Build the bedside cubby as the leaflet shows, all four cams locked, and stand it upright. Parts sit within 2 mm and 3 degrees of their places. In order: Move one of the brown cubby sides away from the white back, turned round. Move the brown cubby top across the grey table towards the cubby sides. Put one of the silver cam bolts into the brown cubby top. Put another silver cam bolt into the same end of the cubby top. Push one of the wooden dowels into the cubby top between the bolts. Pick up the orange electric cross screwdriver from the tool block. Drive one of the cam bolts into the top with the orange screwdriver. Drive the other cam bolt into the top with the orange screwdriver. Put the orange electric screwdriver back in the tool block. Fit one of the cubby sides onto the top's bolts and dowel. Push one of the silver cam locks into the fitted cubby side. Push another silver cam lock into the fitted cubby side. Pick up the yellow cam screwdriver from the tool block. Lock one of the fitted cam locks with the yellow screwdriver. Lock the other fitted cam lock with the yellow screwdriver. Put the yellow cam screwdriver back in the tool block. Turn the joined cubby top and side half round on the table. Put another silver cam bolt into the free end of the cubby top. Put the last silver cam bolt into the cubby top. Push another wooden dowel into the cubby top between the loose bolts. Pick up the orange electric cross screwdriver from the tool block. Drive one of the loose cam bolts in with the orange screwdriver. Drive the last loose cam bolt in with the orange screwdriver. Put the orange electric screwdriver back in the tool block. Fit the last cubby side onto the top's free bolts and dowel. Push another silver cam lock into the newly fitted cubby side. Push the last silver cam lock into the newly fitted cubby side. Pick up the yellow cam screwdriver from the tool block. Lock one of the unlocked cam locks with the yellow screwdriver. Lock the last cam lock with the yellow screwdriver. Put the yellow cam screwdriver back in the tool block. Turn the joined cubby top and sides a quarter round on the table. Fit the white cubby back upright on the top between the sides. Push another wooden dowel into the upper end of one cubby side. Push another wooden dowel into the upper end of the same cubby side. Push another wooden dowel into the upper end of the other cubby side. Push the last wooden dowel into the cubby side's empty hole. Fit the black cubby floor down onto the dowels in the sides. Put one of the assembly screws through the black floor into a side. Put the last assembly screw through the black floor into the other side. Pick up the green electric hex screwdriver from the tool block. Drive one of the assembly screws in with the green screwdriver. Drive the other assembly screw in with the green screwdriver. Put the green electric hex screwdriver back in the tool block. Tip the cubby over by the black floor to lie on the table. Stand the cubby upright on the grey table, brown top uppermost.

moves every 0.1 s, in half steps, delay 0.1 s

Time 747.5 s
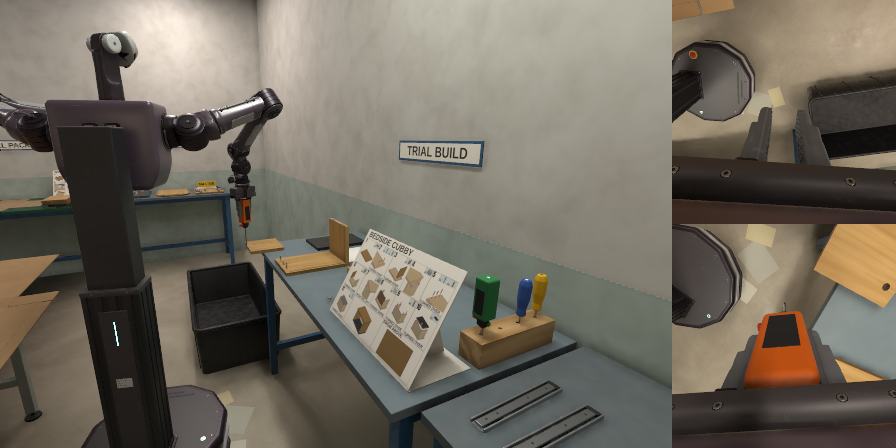C513 R398580634500600500558500582042e437464590 L234546624500600500483500599022e199465560

R581488464e520482438
R582484466e503462447
R585484463e492450452
R588484460e486450460
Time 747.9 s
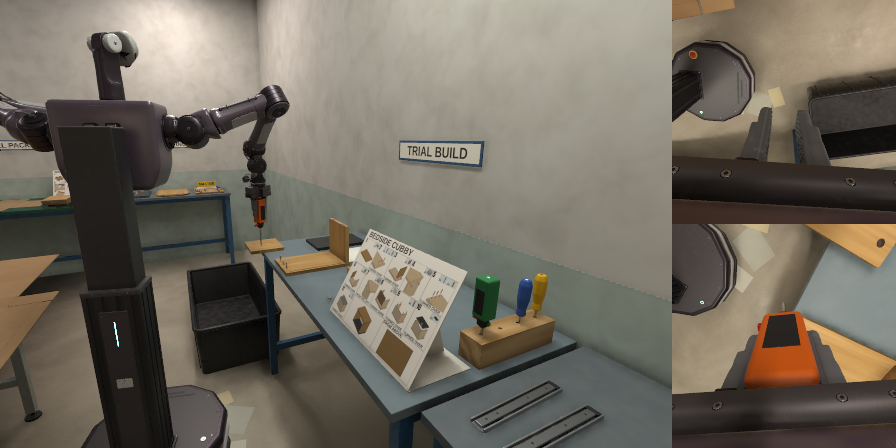C513 R416578626500600500558500582042e443461574 L234546624500600500483500599022e199465560

R586486461e486456467
R570494467e490474480
R549506475e498492492
R525516486e505508503
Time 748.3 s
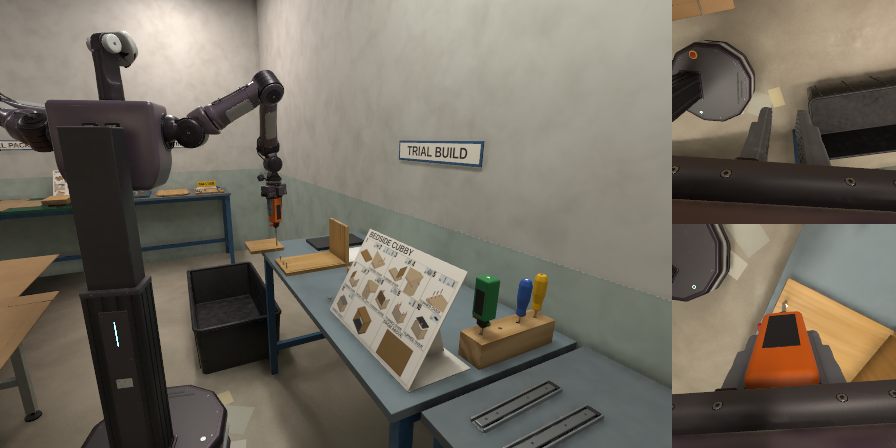C513 R434576619500600500558500582042e440452566 L234546624500600500483500599022e199465560

R507522496e509518510
R497514497e507516508
R498502499e502506506
hold
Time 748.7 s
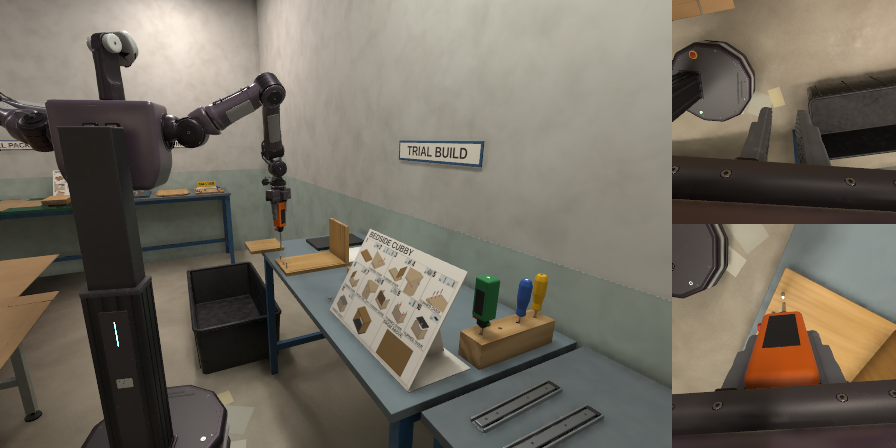C513 R438580617500600500558500582042e442454567 L234546624500600500483500599022e199465560

hold
hold
hold
R498496499
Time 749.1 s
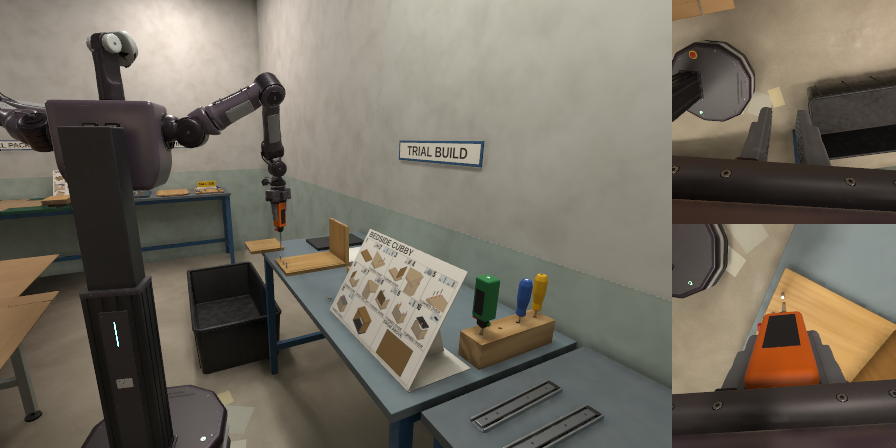C513 R438580617500600500558500582042e441454567 L234546624500600500483500599022e199465560

hold
hold
R493504498501500502500
R489512497
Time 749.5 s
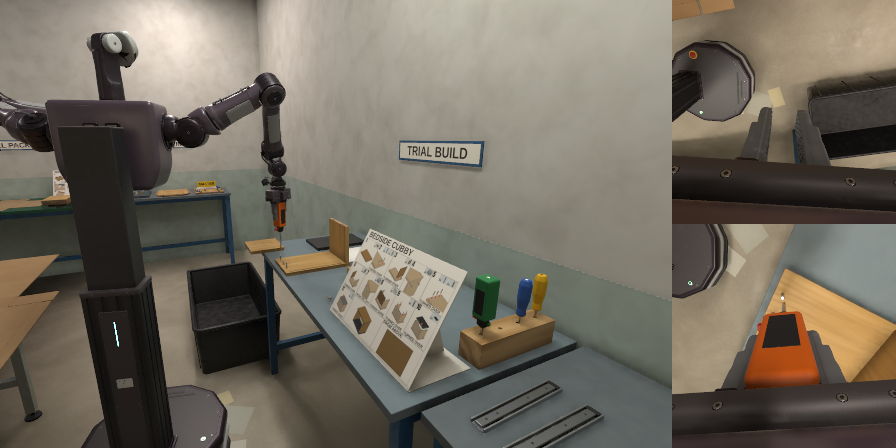C513 R437581618500600500558500582042e441454567 L234546624500600500483500599022e199465560

R493514498
R498512499
R499510498
R499508496
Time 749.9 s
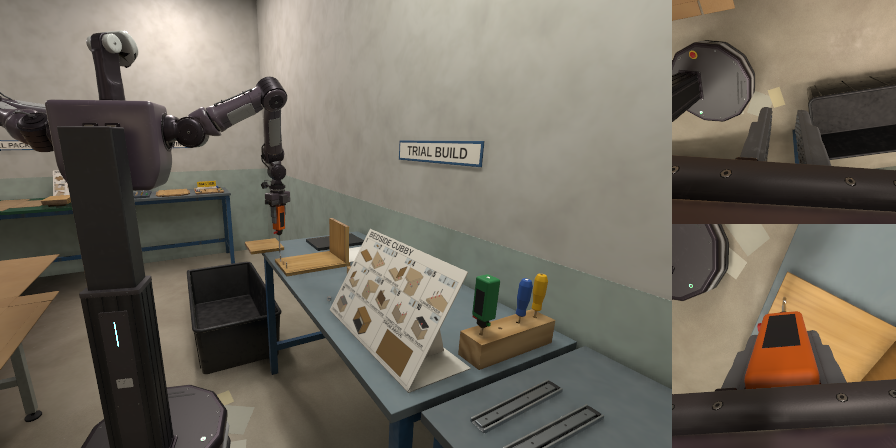C513 R436584618499600500558501582042e443457568 L234546624500600500483500599022e199465560

R499506496502500499500
R499510496
R499512496
R499514496
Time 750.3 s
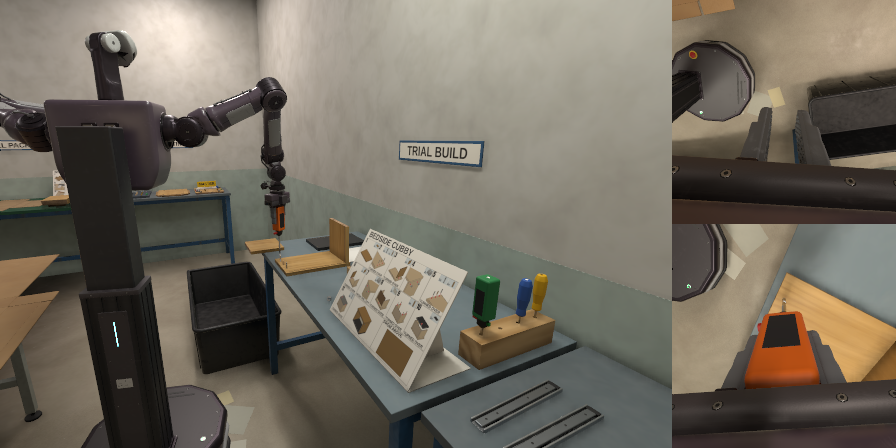C513 R436585618500600501558499582042e443458569 L233546624500600500483500599022e199465560

R499514498
hold
R501512496
hold
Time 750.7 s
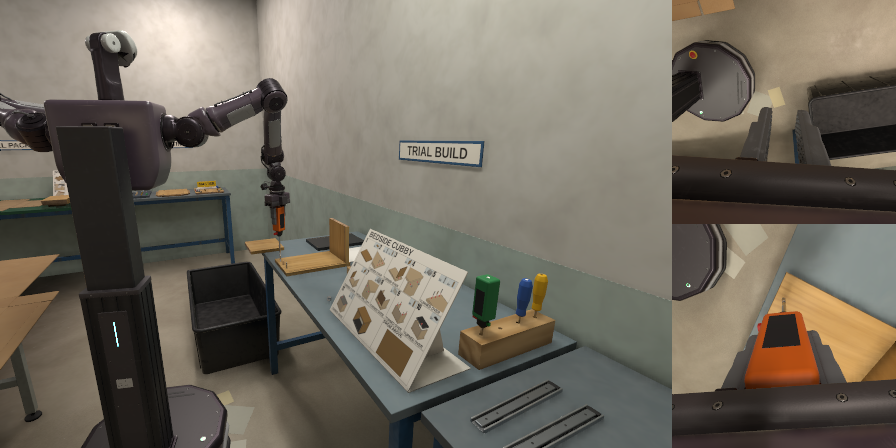C513 R436585618500600500558500582042e443459569 L233546624500600500483500599022e199465560

R498512494
hold
R499512496
R499512498
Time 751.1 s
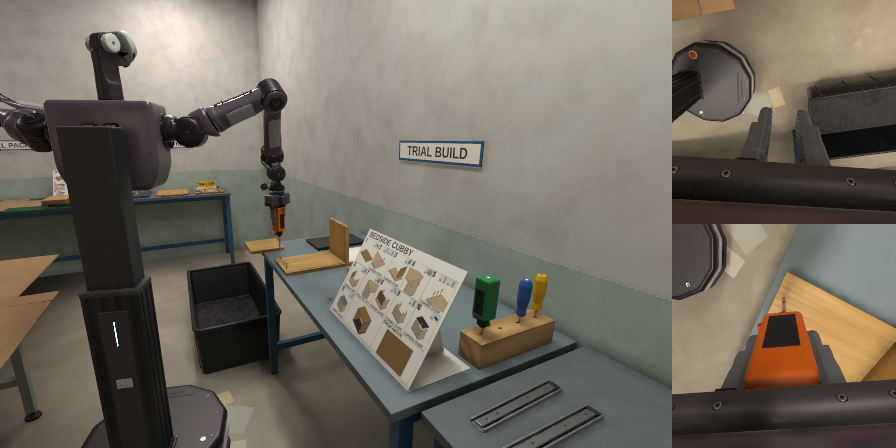C513 R436586618501600500557500582042e443459569 L233546624500600500483500599022e199465560

R499512498
hold
R497512497
hold
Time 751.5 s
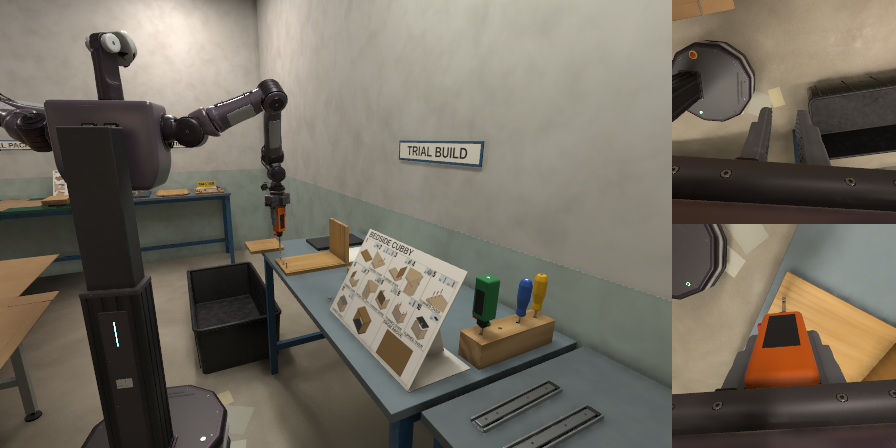C513 R437586618500600500557500582042e444459569 L233546624500600500483500599022e199465560

R499512498
R499512498
hold
R497514497
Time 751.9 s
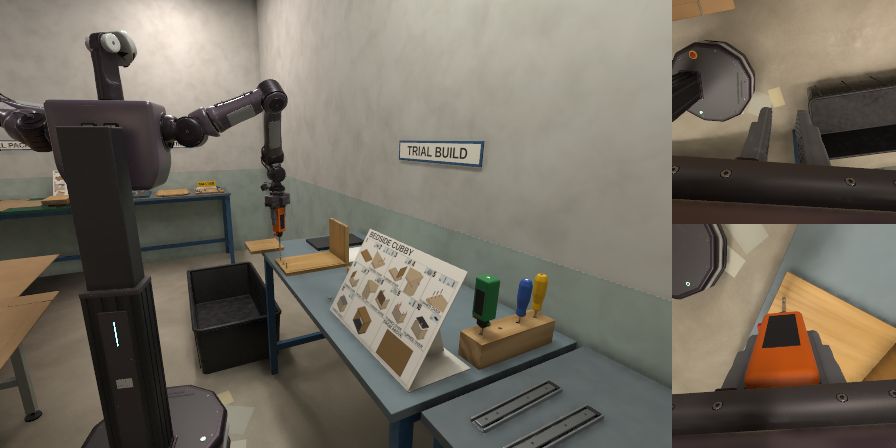C513 R437586618500600500557500582042e444459569 L233546624500600500483500599022e199465560

hold
hold
R499514498
hold
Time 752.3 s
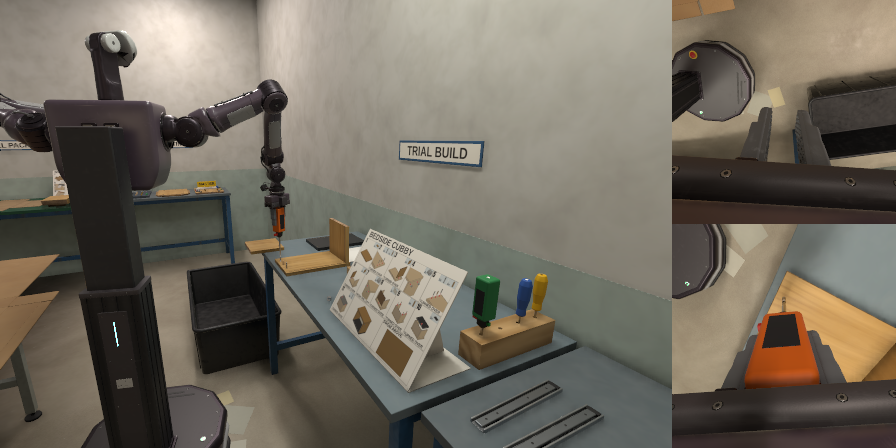C513 R436586618501600500557500582042e444460569 L233546624500600500483500599022e199465560

hold
hold
R499514496
hold
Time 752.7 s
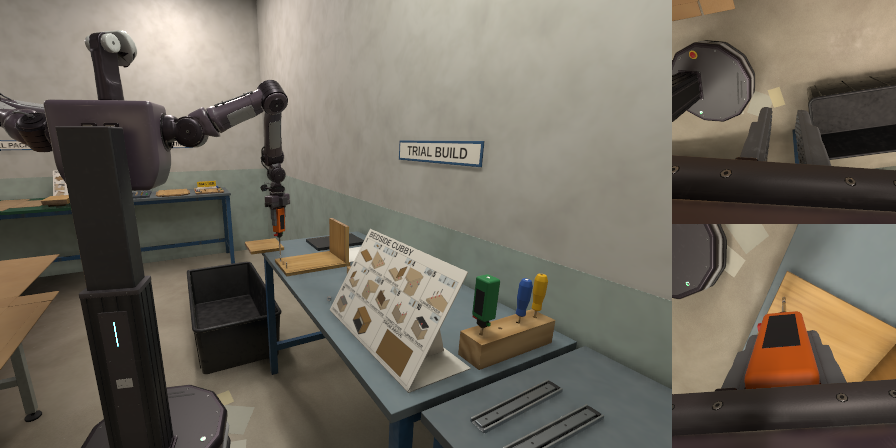C513 R436587618501600500557500582042e444460569 L233546624500600500483500599022e199465560

hold
R498514499
hold
R499514498
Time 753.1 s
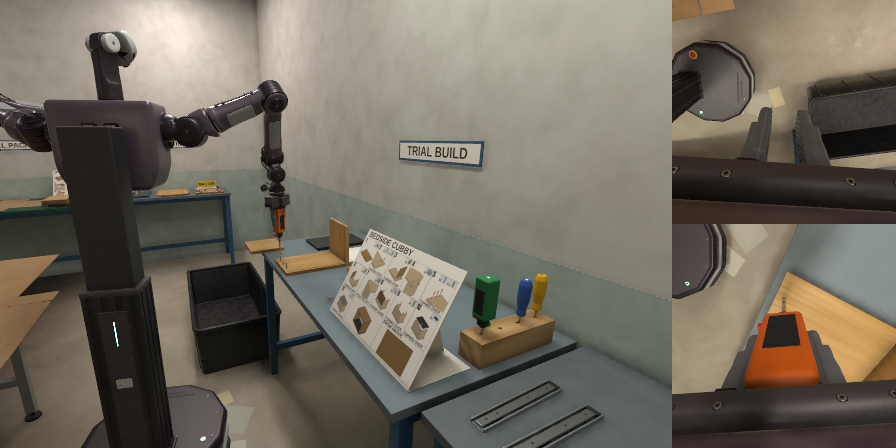C513 R436587618501600500557500582042e444460569 L233546624500600500483500599022e199465560

hold
R499516496
hold
hold
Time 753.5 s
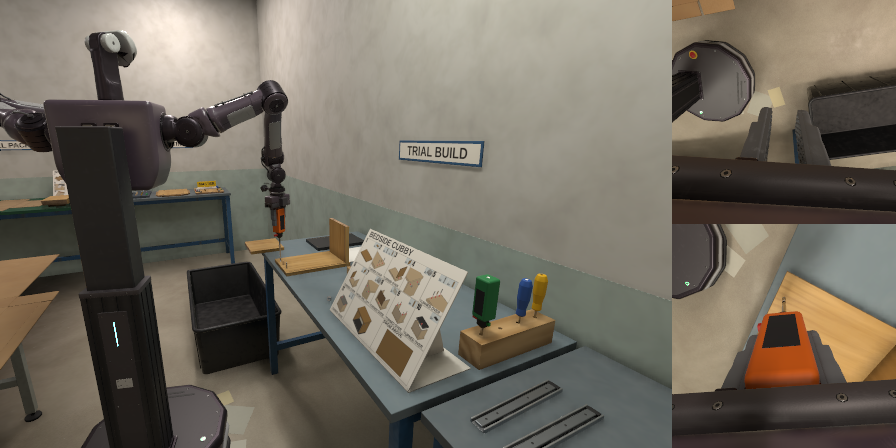C513 R436587618501600500557500582042e444460570 L233546624500600500483500599022e199465560

hold
R499516498
hold
hold
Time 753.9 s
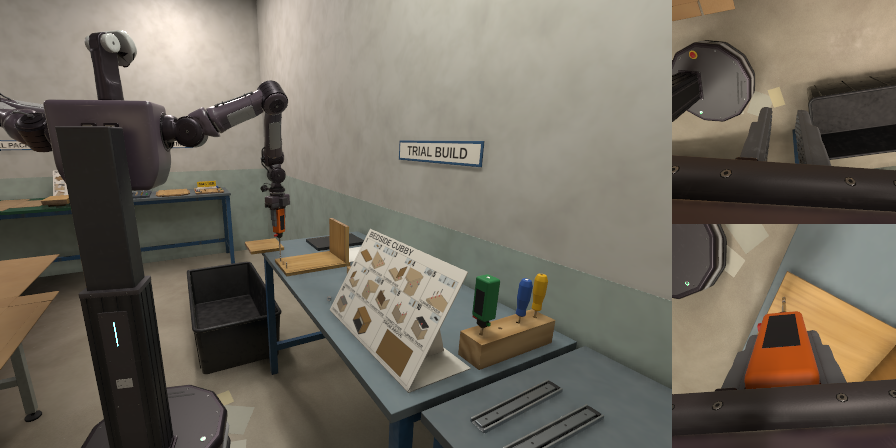C513 R436587618501600500557500582042e444460570 L233546624500600500483500599022e199465560

R497516497
hold
R499516498
R499516498
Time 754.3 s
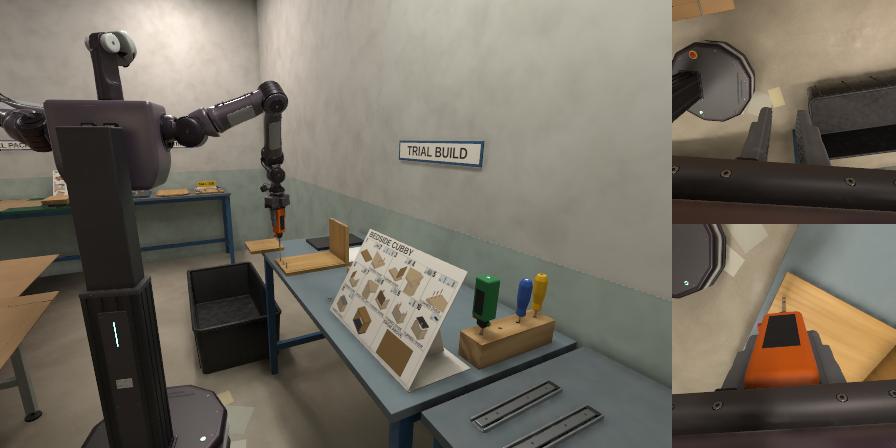C513 R436587618501600500557500582042e444461570 L233546624500600500483500599022e199465560

hold
hold
R499504496
R499488496
R498472499
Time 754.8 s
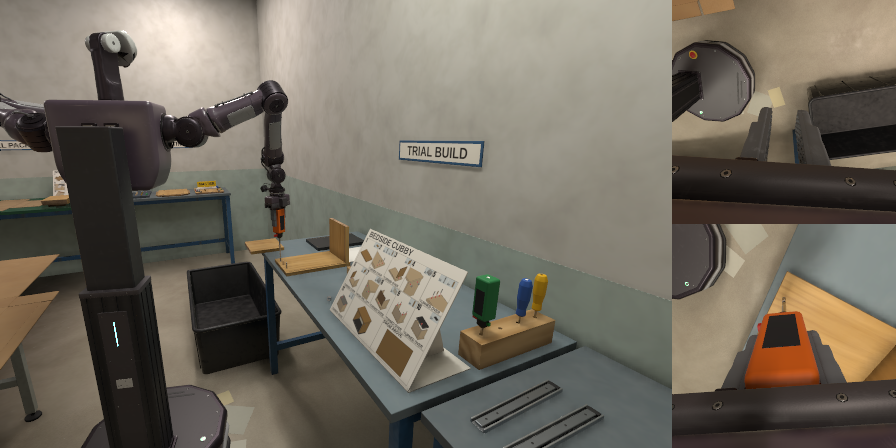C513 R437587617500600500557500582042e444460569 L233546624500600500483500599022e199465560

R498462499
R496472495
R496486495
hold
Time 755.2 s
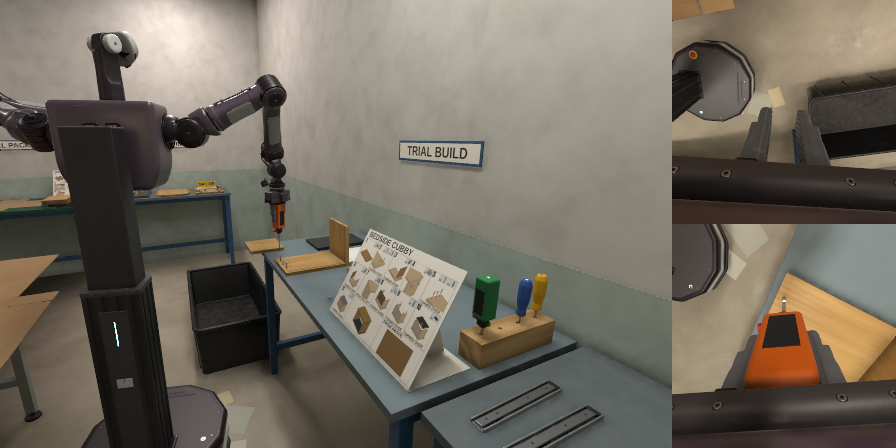C513 R436582618499600501558500582042e442456567 L234545624500600500483500599022e199465560

hold
hold
hold
R499498496
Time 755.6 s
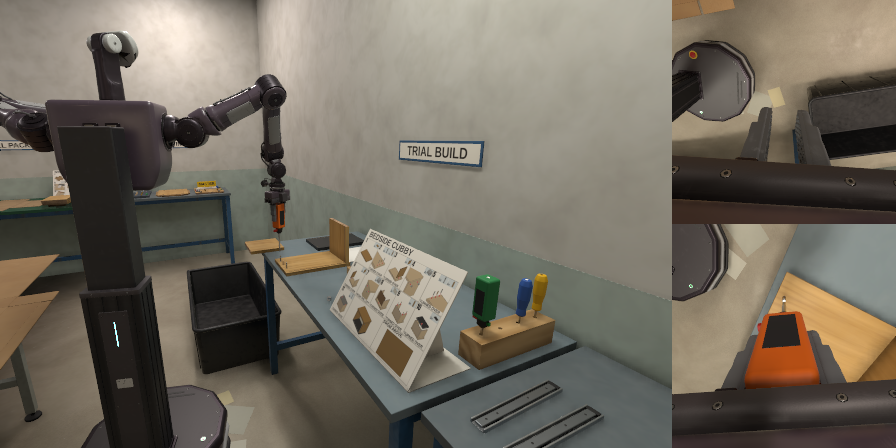C513 R436582618499600500558500582042e442455567 L234545624500600500483500599022e199465560

hold
hold
hold
R499454498
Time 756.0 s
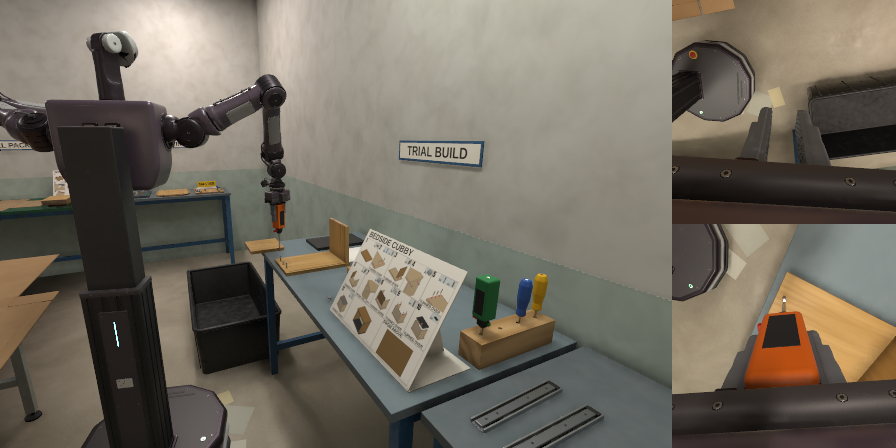C513 R436582618499600501558500582042e442456567 L234545624500600500483500599022e199465560

R499416498
R499434496
hold
hold
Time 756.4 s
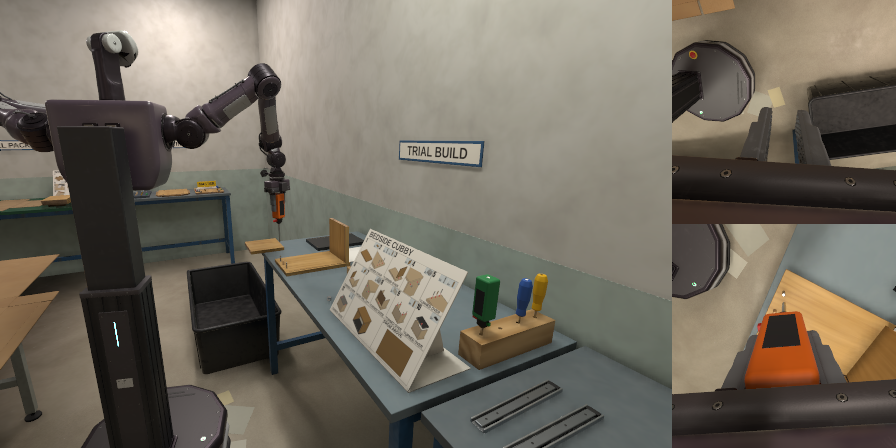C513 R437571617500600501558500582042e439448563 L234546624500600500483500599022e199465560

R500498500
hold
B501494493
B501483480
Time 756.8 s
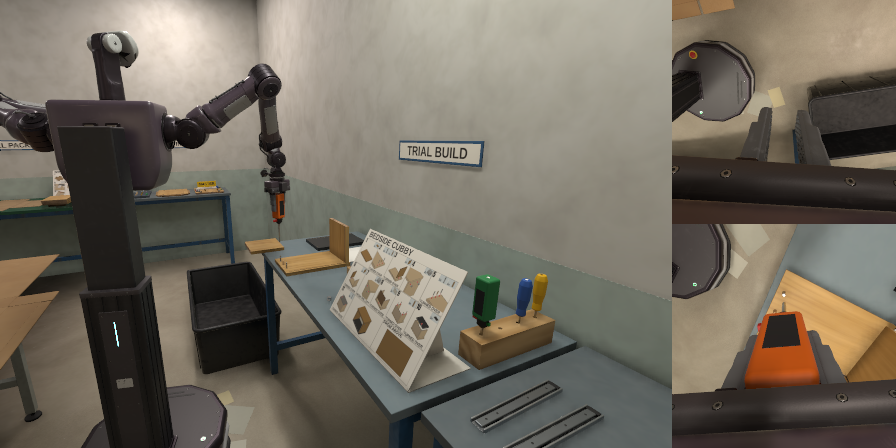C513 R437571618499600500558500581042e439448563 L234546624500600500483500599022e199465560

B502471466
B502461454
B502453445
R510504498 B502448440
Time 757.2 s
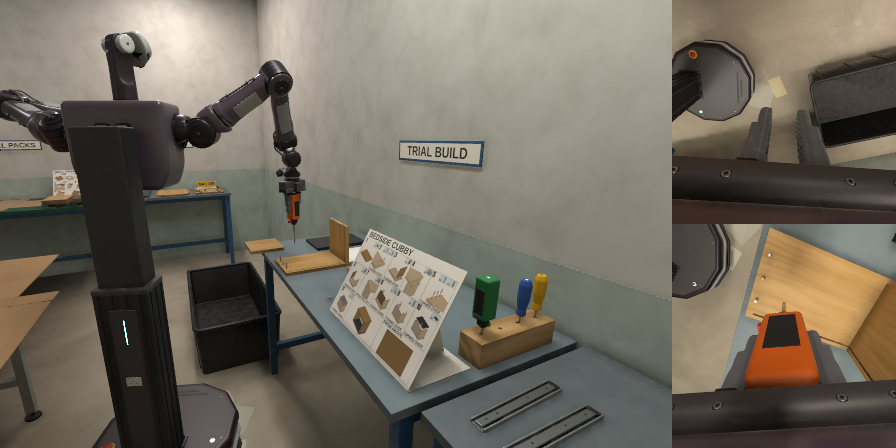C513 R459570607500600500567500574042e452448554 L258546637500600500495500600022e214465574

B502447439
B502449441
B502454446
B502462454
